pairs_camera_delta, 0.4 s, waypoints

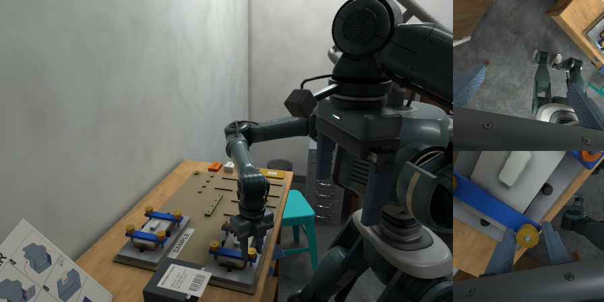R 69 276 825, 3 92 39, 87 -21 45, 35. L 161 54 413, 3 92 39, -18 -37 91, 110. Base. Camera 649, -3 -92 -39

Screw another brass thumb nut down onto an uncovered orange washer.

R: position x=-1 y=+0 z=+0 rotation rx=-1.2 ry=-45.3 rz=-18.9 | L: position x=+0 y=+0 z=+0 | base forward=+0 left=+0 turn_left=+0.0
